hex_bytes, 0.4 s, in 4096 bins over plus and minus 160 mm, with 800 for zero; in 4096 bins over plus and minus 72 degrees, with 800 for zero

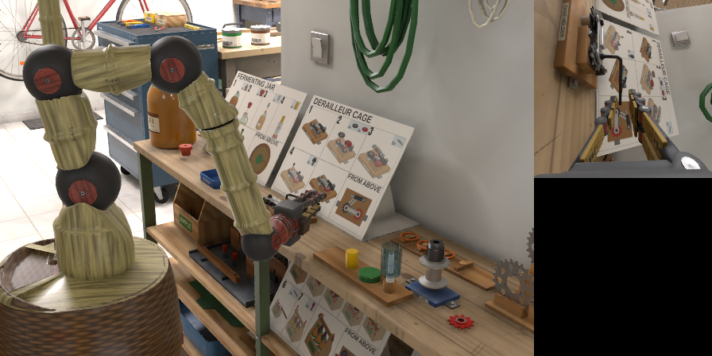R 112 628 1522, 48 4 88, 7 -100 1, 24. Base. Camera 708, 0 35 94, 100 1 0

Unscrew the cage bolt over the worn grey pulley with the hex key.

84080681E99A80D81FD16800800800
